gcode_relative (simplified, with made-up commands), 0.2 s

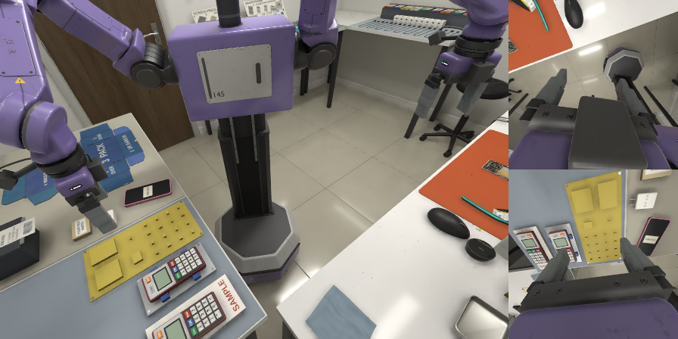R 457 -321 181, 1 1 -100, -87 -49 -1, 94. L 348 471 257, 0 0 -100, 0 -100 0, 94. Base. Camera 807 -6 559, -74 3 -67, 11 99 -7

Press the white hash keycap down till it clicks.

T1 G91 G1 X-0.6 Y-1.2 Z0.6 A0.0 B0.0 C0.0 S94.0
